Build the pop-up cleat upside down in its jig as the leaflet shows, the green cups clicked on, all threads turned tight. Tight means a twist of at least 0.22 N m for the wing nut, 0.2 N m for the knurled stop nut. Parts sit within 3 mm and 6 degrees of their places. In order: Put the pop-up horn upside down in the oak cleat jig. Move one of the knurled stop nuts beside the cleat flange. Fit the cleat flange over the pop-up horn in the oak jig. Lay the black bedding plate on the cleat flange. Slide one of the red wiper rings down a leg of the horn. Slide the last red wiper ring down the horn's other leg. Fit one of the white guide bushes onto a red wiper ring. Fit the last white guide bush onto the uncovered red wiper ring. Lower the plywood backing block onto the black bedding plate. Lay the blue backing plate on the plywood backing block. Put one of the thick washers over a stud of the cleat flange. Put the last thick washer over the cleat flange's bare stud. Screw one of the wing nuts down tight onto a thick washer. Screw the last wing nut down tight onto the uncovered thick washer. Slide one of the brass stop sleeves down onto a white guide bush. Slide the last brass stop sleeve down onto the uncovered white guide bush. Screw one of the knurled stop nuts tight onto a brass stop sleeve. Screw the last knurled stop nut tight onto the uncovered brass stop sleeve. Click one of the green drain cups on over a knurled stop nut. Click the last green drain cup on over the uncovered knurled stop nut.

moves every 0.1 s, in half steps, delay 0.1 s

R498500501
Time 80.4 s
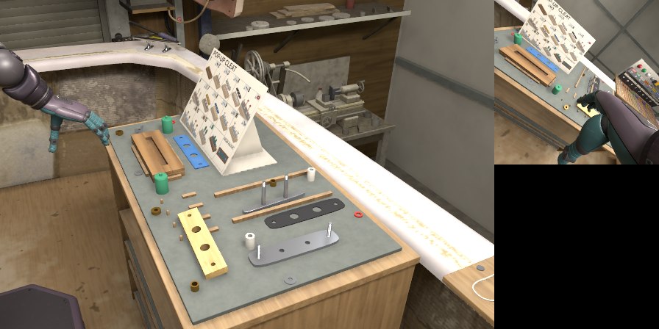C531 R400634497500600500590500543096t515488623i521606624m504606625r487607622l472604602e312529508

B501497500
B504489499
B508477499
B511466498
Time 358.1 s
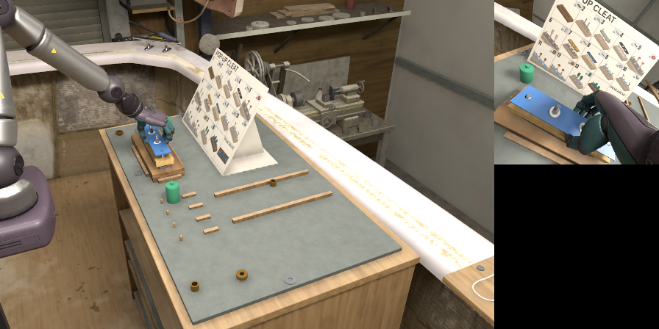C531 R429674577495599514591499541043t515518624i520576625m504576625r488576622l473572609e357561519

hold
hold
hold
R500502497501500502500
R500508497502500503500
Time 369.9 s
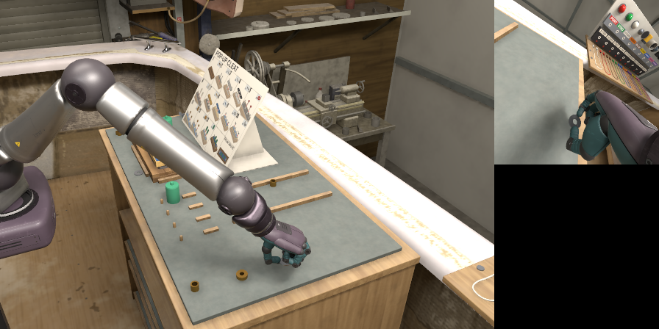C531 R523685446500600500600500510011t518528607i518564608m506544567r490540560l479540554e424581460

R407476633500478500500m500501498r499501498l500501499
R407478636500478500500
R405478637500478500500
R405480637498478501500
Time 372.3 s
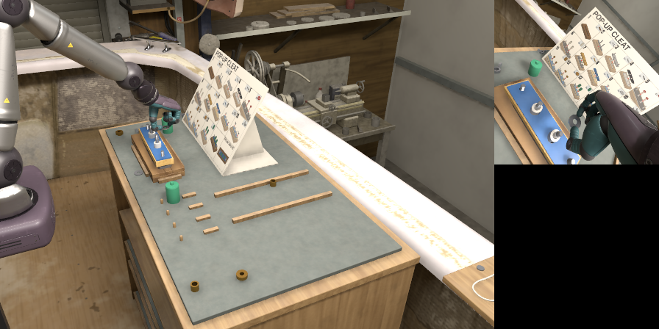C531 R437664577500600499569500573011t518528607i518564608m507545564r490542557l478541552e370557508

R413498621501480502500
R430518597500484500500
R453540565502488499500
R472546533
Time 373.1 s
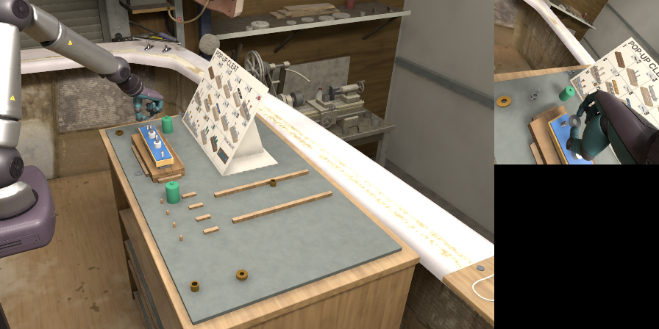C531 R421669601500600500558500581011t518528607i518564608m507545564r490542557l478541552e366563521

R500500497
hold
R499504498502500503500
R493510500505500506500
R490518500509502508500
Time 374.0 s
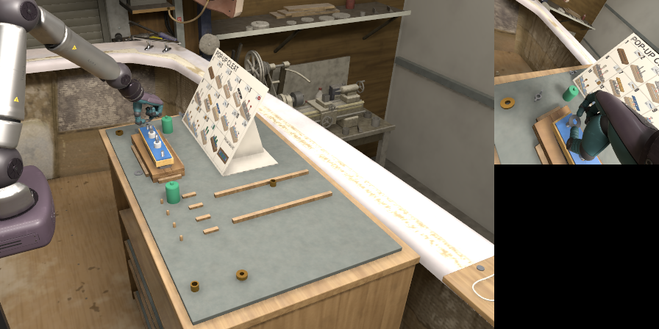C531 R419673602496600504559499581011t518528607i518564608m507545564r490542557l478541552e371563520

R498524497
R499522496
R499522496
R499516498
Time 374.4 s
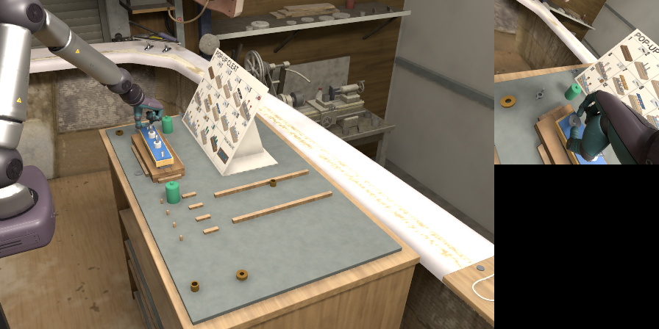C531 R419677602495600504559499581011t518528607i518564608m507545564r490542557l478541552e373564522

Rt499503498r500501500
hold
hold
hold
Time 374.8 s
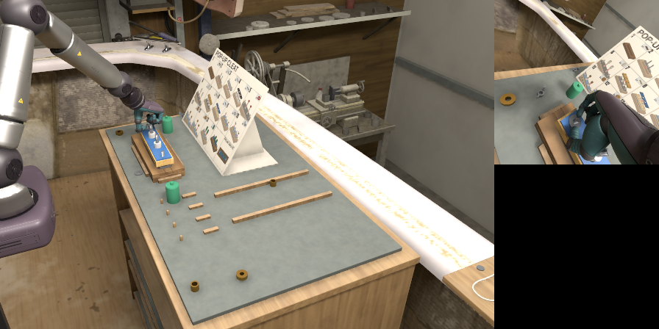C531 R419679602495600504559499581011t517528607i518564608m507545564r490542557l478541552e374565523

hold
R499498496
R501498494
hold
R501498494
hold
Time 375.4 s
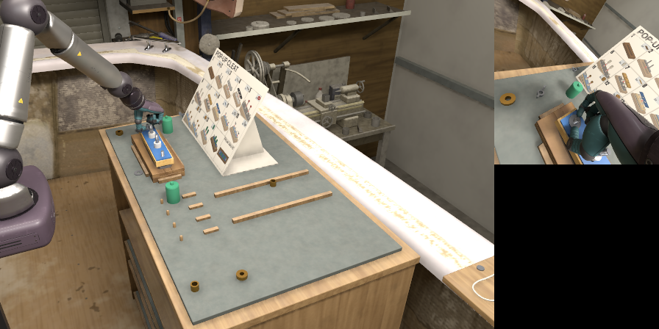C531 R419679602495600504559499581011t517528607i518564608m507545564r490542557l478541552e374565523

hold
Rt499501499i500497499
Rt500499500i500499500
Rt500497500i500502500
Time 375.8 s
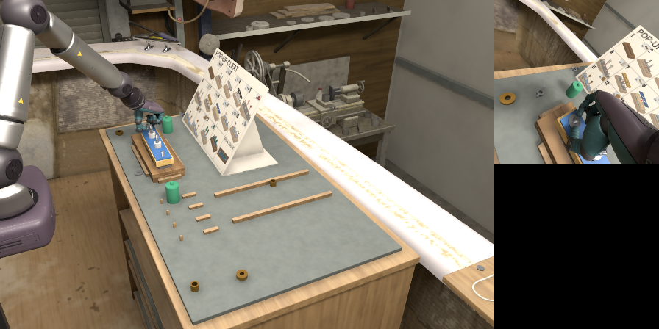C531 R419679602495600504559499581011t517528606i518565608m507545564r490542557l478541552e374565523

Rt500495501i500505500
Rt499493501i499509500m500499503r500500502l500500502
Rt500495500m500499506r500500503l500500503
Ri499503499m500499507r500498506l500499503
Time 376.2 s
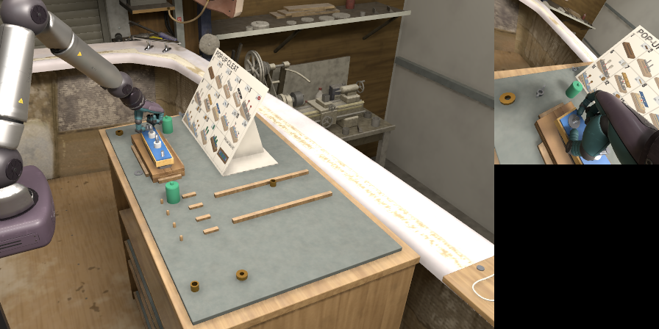C531 R419679602495600504559499581019t517523607i517570608m507544565r490542558l478541553e374565523

Rm500500506l500500503
Rr500500502l500500502
Rm499500502r500500502
R500492497r500500502l500500501
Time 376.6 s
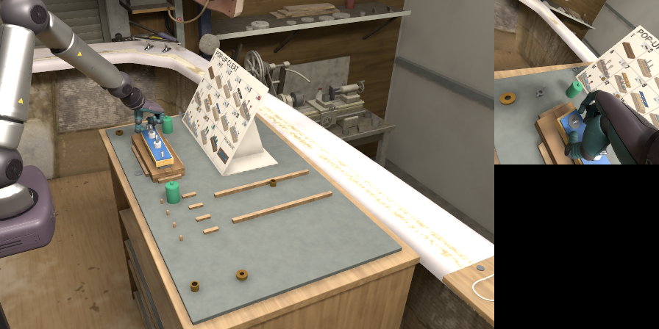C531 R419679602495600504559499581022t517521607i517573607m507543573r490541563l478541557e374565523

R500478497m500500501
R499460498l501500501
R498442497499500498500
R496438498496500495500l501499501
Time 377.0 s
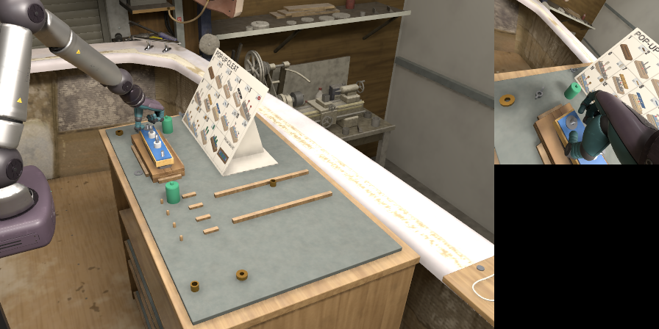C531 R420676602495600505559499581022t517521607i517573607m506543574r490541565l478540558e373564522

R497444500491500492500r500499501
R497458500491500492500
R499474498l500499501
hold
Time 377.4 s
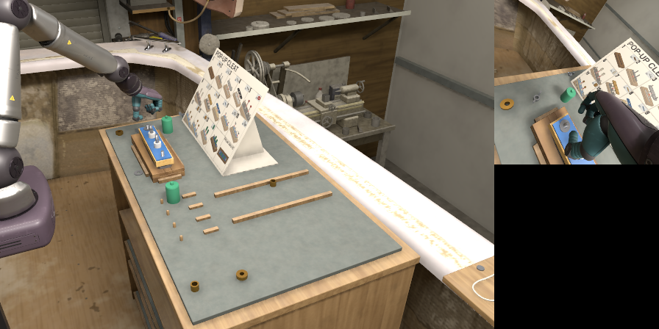C531 R419668602499600501559500581022t517521607i517573607m506543574r490540566l479540559e366562520

hold
hold
hold
R499498498 B499502500
B499507500
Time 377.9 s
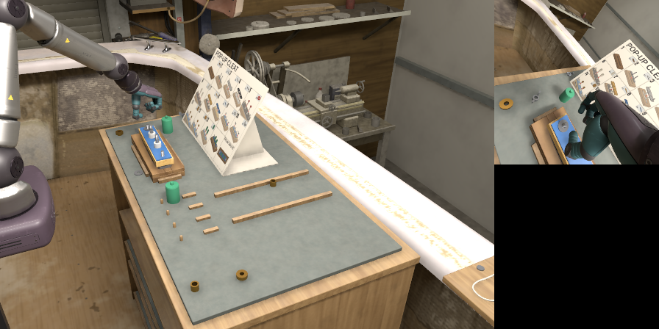C531 R419667602500600500559500581022t517521607i517573607m506543574r490540567l478539560e364562520

B498514500
B497523500
B495531500
B495538500
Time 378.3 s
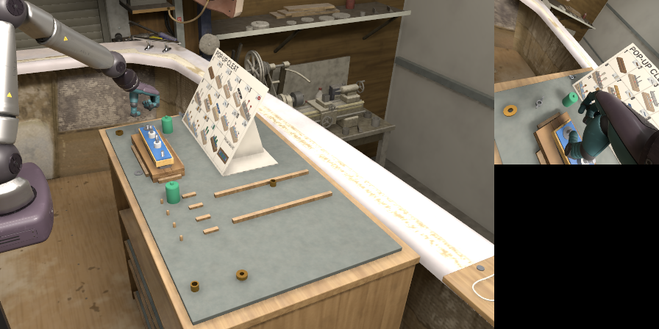C531 R416667607500600500559500581022t517521607i517573607m506543574r490540567l478539560e361562524

B494544500
B493550499
B492555499
B492559500
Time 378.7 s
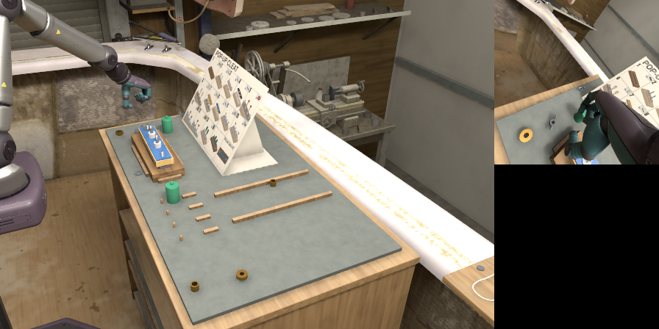C531 R406667624500600500559500581022t517521607i517573607m506543574r490540567l478539560e352562539

B491563500
B491567500
B491570499
B490571500
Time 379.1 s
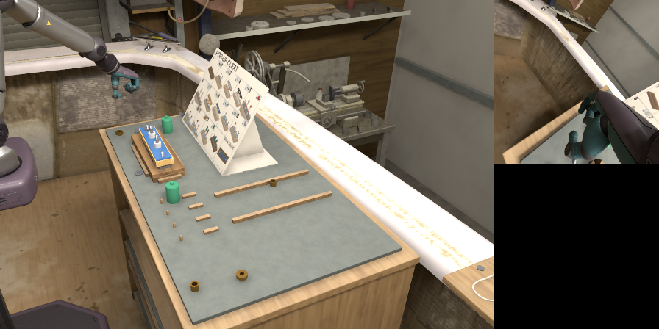C531 R391667646500600500559500581022t517521607i517573607m506543574r490540567l478539560e338562561

B490571499
B490570500
B491568500
B491566500
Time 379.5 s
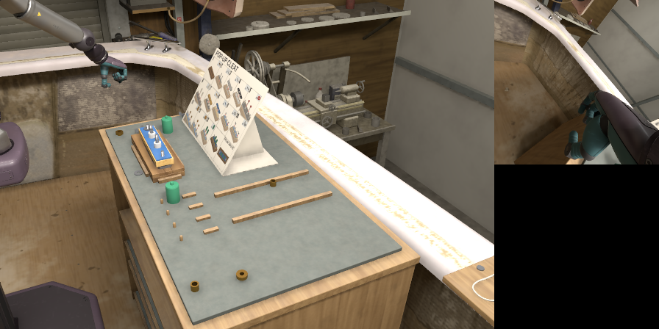C531 R375667671500600500559500581022t517521607i517573607m506543574r490540567l478539560e322562586

B491563499
B491560499
B492555500
B493549500
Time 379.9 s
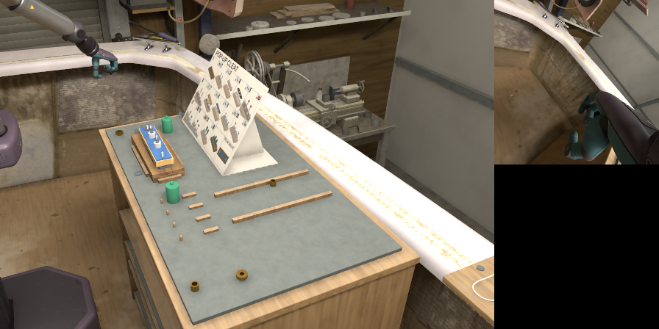C531 R362667693500600500559500581022t517521607i517573607m506543574r490540567l478539560e308562609

B494543500
B495536500
B496529500
B497522500
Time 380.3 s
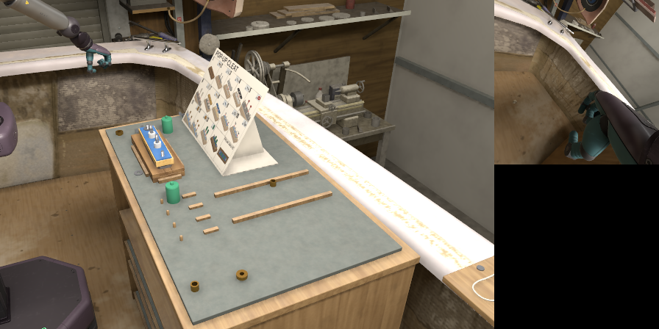C531 R353667707500600500559500581022t517521607i517573607m506543574r490540567l478539560e298562625

B498514500
B500506500
hold
hold
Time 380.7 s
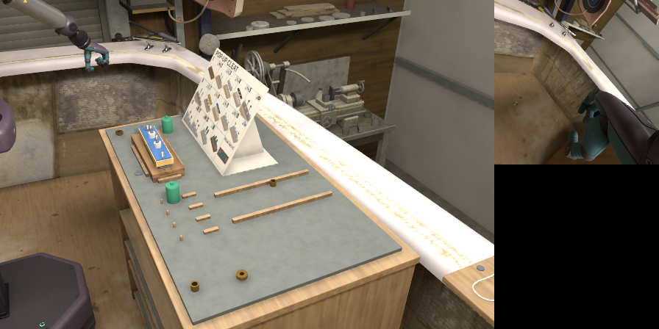C531 R350667712500600500559500581022t517521607i517573607m506543574r490540567l478539560e295562630

hold
hold
hold
hold
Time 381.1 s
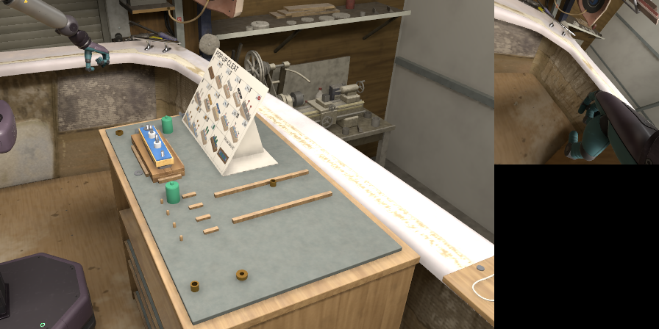C531 R350667712500600500559500581022t517521607i517573607m506543574r490540567l478539560e295562630

hold
R507486480500506500500
R516476458500516500500
R534480418500530500500
R546494384500544500500
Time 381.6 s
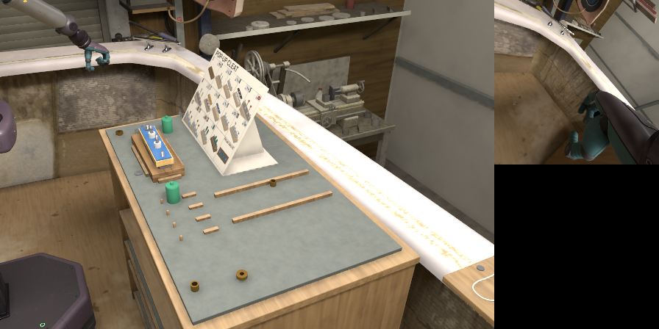C531 R351665710500600500561500579022t517521607i517573607m506543574r490540567l478539560e294561629

R558508357500554500500
R565514345500558500500
R567516341500560500500
R568516340500560500500
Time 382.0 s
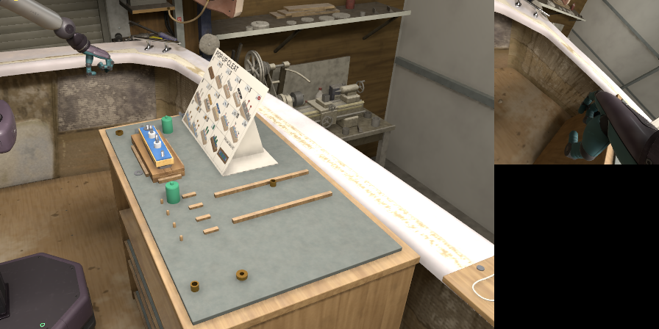C531 R359665691499600500579500561022t517521607i517573607m506543574r490540567l478539560e288559625

R567518338499562498500
R567518338499562498500
R567518338499562498500
R568518340499560498500
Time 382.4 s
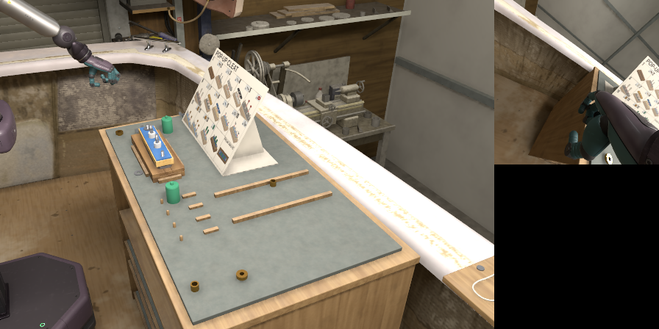C531 R369668666500600500595500532022t517521607i517573607m506543574r490540567l478539560e284559625

R568518340500560500500
R568518340500560500500
R567518338500562500500
R567516338499562498500
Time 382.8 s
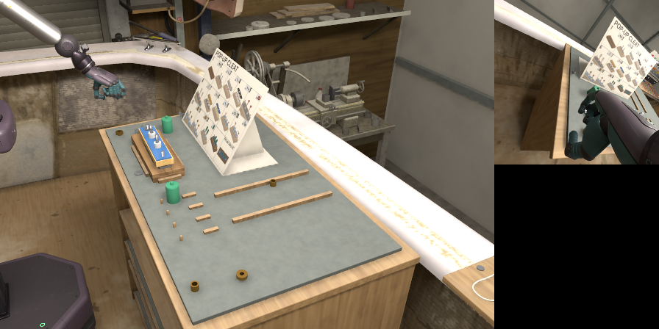C531 R380671641500600501600500500022t517521607i517573607m506543574r490540567l478539560e287560628

R567518338497562500500
R567518338497560500500
R567518338500560500500
R568518340500560500500
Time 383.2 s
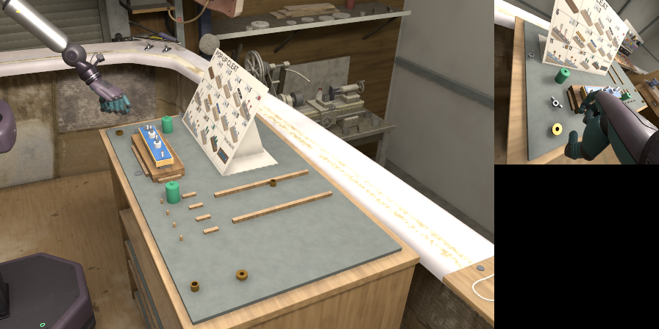C531 R390674616500600500594500467022t517521607i517573607m506543574r490540567l478539560e298564633

R567518338500562500500
R567518338499562498500e618558522
R567518338499560498500e622566514
R565518340499560498500e627572503
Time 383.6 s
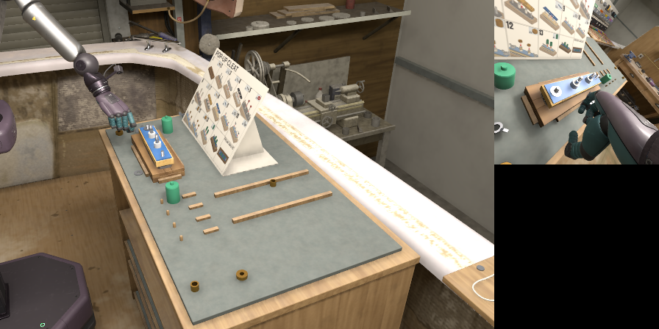C531 R401677591500600501578501438022t517521607i517573607m506543574r490540567l478539560e315570636

R565516342500560500500
R563518349500558500500
R550528376500546500500
R535536409499534498500
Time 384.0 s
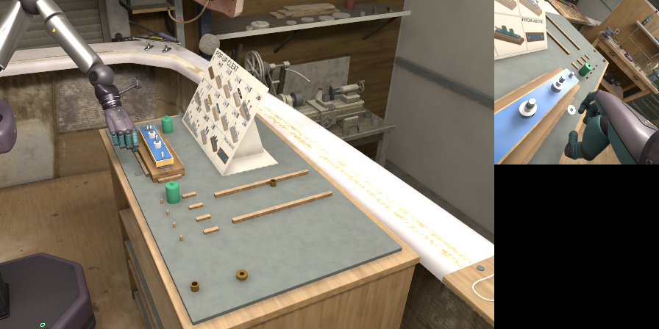C531 R411680566500600501554500416022t517521607i517573607m506543574r490540567l478539560e335582635

R518532450
R507518475
R501506492
hold
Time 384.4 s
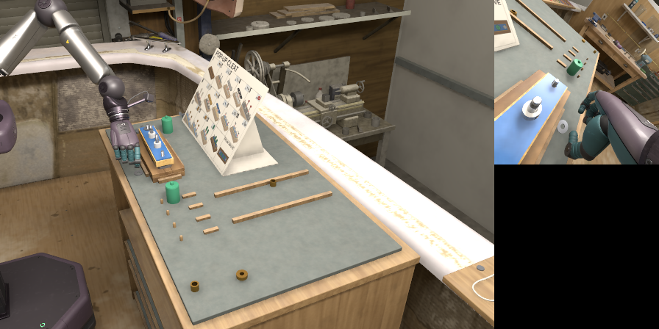C531 R416685555500600500541500409022t517521607i517573607m506543574r490540567l478539560e346589632

R499500498
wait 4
R500498500
hold
hold
hold
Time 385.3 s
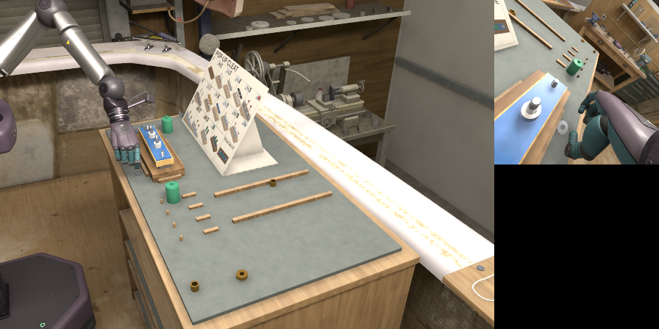C531 R416685555501600500541500409022t517521607i517573607m506543574r490540567l478539560e346590632

R500514507
R502530513501502502500
R502546516
R501548512
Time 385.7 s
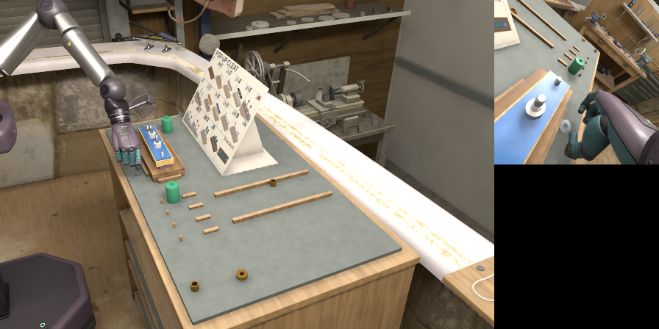C531 R416687556500600500540500409022t517521607i517573607m506543574r490540567l478539560e346591633

R499542506500500500500
R498532501
R499520498
R499510498
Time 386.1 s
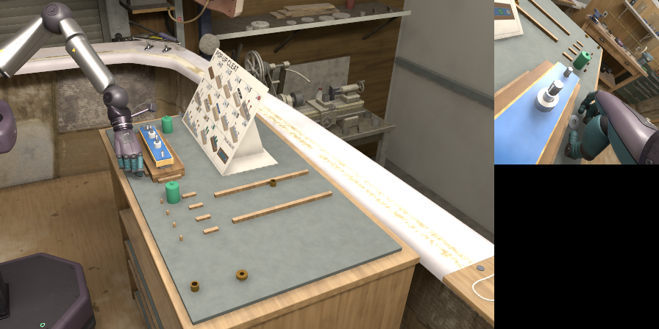C531 R416694557500600500540500408022t517521607i517573607m506543574r490540567l478539560e349595634

hold
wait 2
Rt500506500i500495501
hold
Ri501495500
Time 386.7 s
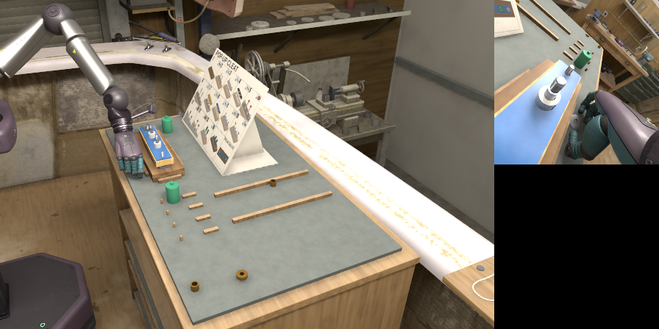C531 R417695557500600500540500408021t517522607i517572608m506543574r490540567l478539560e349596634

Ri501494500
Ri501494500
Rt500502500i500495500
Rt500499499i500499499
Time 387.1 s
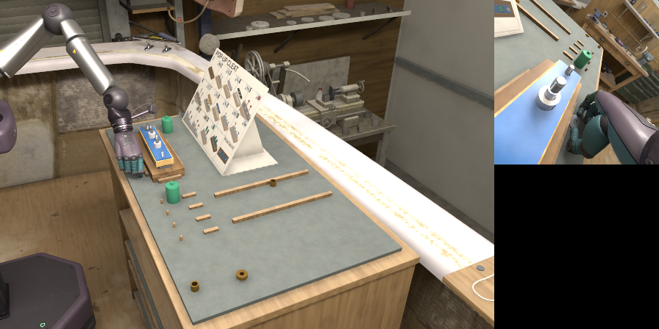C531 R417695557500600500540500408012t517527607i518565608m506543574r490540567l478539560e349596634

Rt500502498i500497498m500500498r500501498l501501499
Rt501503498i501497498m500500497r500500497l501500497
Rt501504499i501496499m500500497r500500497l501500497
R499494498i501495498m500500497r500500497
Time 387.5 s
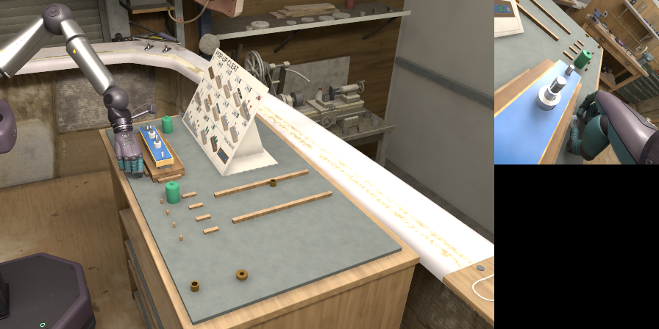C531 R417695557500600500540500408012t517526606i518564608m507543572r490540565l479539558e349596634

R499488498t499503499m500500497r500500497l500500498
R499470498t499503498m500500497r500500497l500500498
R499446498500498500500
R510424497500484500500m500500497r500501497l501501498
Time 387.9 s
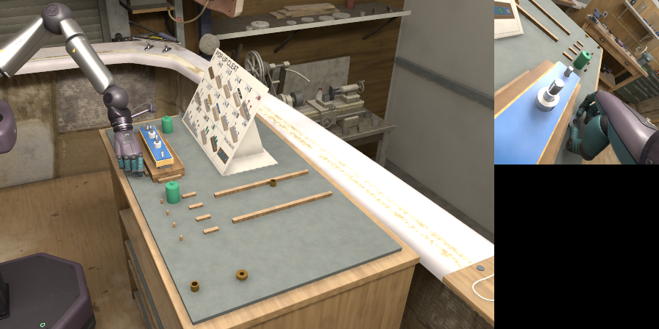C531 R417694557500600500540500408012t518527607i518564608m507543569r490540562l479539556e349595634

R531410495500462500500
R551408492500442500500
R564416490500426500500m500501498r500501499l500501499
R570424490500418500500
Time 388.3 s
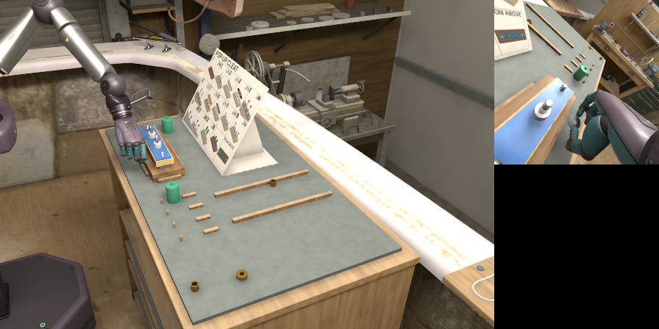C531 R419683557500600500550500413012t518527607i518565608m507544566r490541559l479540553e345584627

R572430489502416499500
R567442490500422497500r499501499
R556466491500436497500
R538486494500456497500
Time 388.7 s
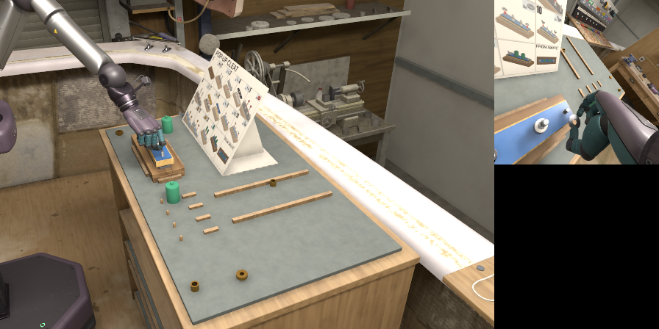C531 R431671556499600500584501446012t518527607i518565608m507545564r490542558l479541552e342570604

R520500497500476497500
hold
R500500500
hold
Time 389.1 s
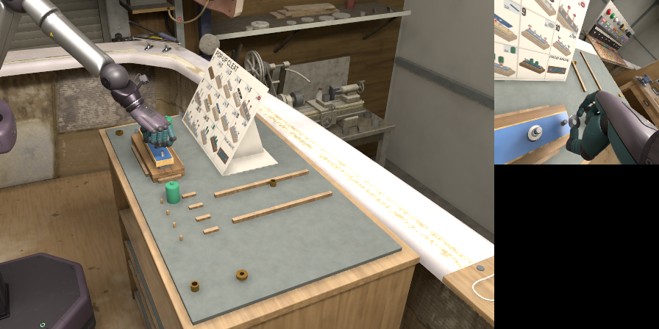C531 R436669555500600500593500463012t518527607i518565608m507545564r490542558l479541552e343568592

hold
R500510507499500498500
R504520512
R502528513
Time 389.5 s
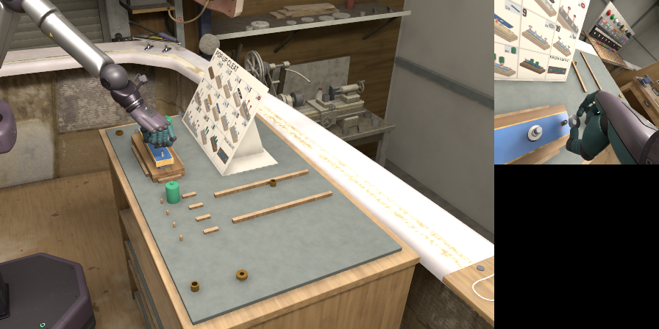C531 R436669555500600500593500464012t518527607i518565608m507545564r490542558l479541552e342568592

R502530509499500498500
R500530503
R498528501
R497526500
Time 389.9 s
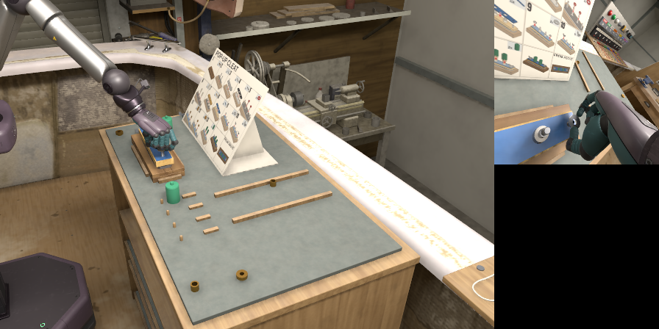C531 R437674556501600499593499464012t518527607i518565608m507545564r490542558l479541552e345570592

R497524500
R497518500
hold
hold
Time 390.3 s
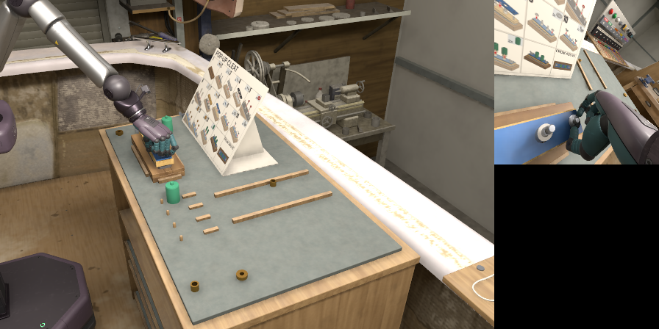C531 R437678556501600499593499464012t518527607i518565608m507545564r490542558l479541552e346571591

Rt498502498i501494497
hold
hold
Rt500501500i501497499
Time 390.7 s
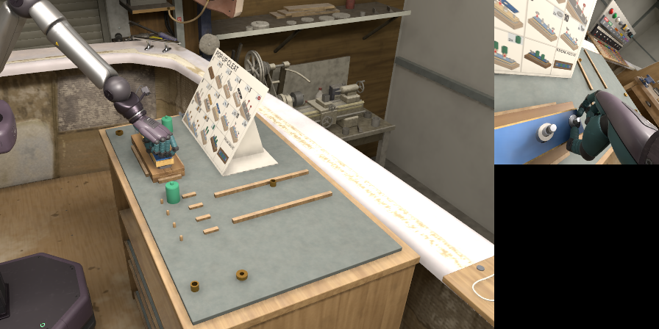C531 R437679556501600499593499464012t517527607i517565608m507545564r490542558l479541552e347572591

Rt501500500i501500500
Rt501498500i500502500
Rt500495501i499505500
Rt499493501i498509500m500499503r500500502l500500502
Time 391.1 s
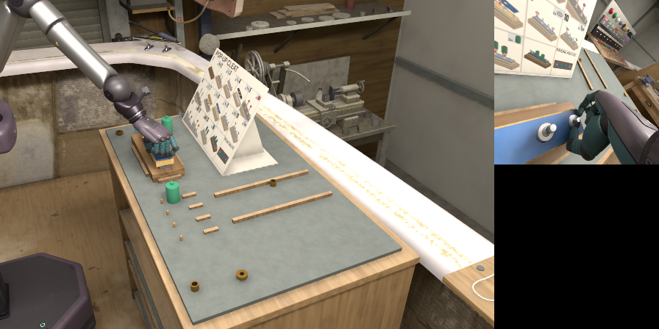C531 R437679556501600499593499464013t517527607i518565608m507545564r490542558l479541552e347572591

Rt499495499i499506499m500499506r500499504l500500503
Rm500499507l500499503
Rt500500499m500500506r500500503l500500503
Rr500500503l500500502
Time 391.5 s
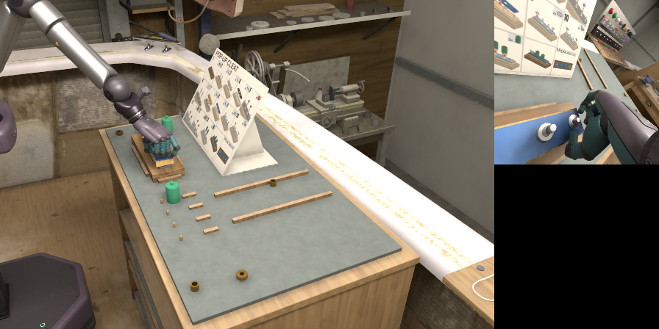C531 R437679556501600499593499464023t517520606i517573608m507543570r490541561l478541555e347572591

Rm500500502l500500502
R499486498r500500502
R499464498m500500501r500500502
R499440498l501499501
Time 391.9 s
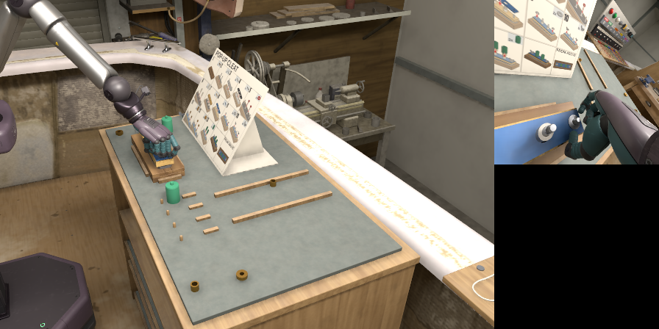C531 R437679556501600499593499464022t517521606i517573608m507543573r490541564l478540558e347572591

R498424501501500502500r500499501
R498432501
R498454501l500499501
R497478500501500502500
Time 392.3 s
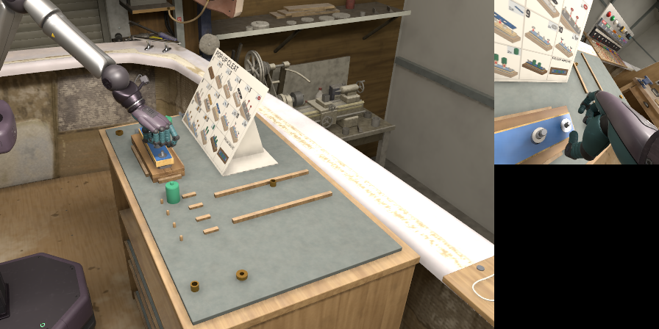C531 R437669556501600499593499464022t517521606i517573608m507543574r490540566l479540559e342568593

hold
hold
hold
hold
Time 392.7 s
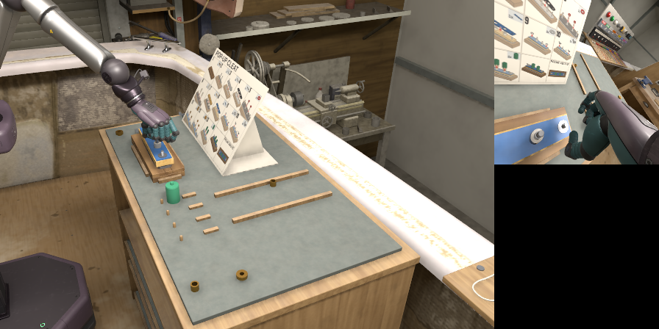C531 R437666556500600500593500464022t517521606i517573608m507543574r490540566l478539560e341567593

Rt500500501i500501502
Rt501495508i499508510
Rt503484516i498520516
Rt501474515i499525513
Rt497474507i500519505
Rt498485501i501510500
